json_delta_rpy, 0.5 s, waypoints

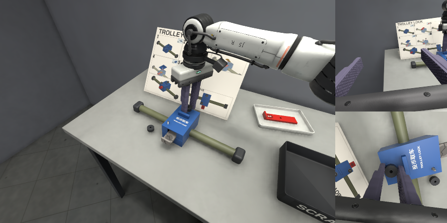R 564 -100 888, 0 0 -100, -49 87 0, 26. L 426 414 1057, 81 -58 -7, -58 -81 3, 128. Base. Camera 153 -4 1252, 73 -3 -68, -5 -100 0

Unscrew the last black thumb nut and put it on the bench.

{"right": {"position": {"x": -0.2, "y": -0.2, "z": 20.0}, "rotation": {"roll": -0.1, "pitch": -0.2, "yaw": 5.7}, "grip": 0.17}, "left": {"position": {"x": 0.0, "y": 0.1, "z": 0.0}}, "base": {"forward": 0.0, "left": 0.1, "turn_left": 0.0}}
